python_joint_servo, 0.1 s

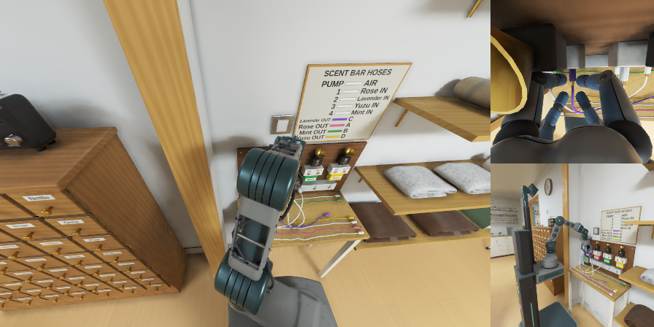R joints -58 91 14 106 -23 46 125, 549 1 231, 32 12 -94, -71 -63 -32, 30, tips 0 -26 158, 23 0 157, 0 23 157, -23 0 157. Torso joints 550. Base. Camera 24 154 810, 75 -8 -66, -11 -99 0
arm.servo_j([-1.016, 1.588, 0.252, 1.844, -0.396, 0.795, 2.181])
arm.gripper.move(0.030)
arm.move_thumb(0.000, -0.026, 0.158)
arm.move_index(0.023, 0.000, 0.157)
arm.move_middle(0.000, 0.023, 0.157)
arm.move_ring(-0.023, 0.000, 0.157)
torso.move(0.550)
base.move(0.000, 0.000, 0.000)

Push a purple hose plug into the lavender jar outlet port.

arm.servo_j([-1.023, 1.624, 0.197, 1.880, -0.413, 0.822, 2.173])
arm.gripper.move(0.029)
arm.move_thumb(0.000, -0.024, 0.158)
arm.move_middle(0.000, 0.024, 0.157)
arm.move_ring(-0.024, 0.000, 0.157)
